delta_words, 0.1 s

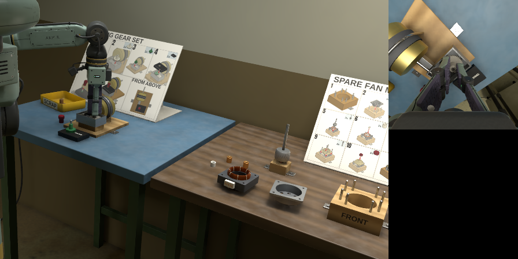R -273 475 1392, 0 100 0, 27 0 -96, 11. Base. Camera 554, 4 34 94, 99 -10 0

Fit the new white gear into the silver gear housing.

R down 5 close 11
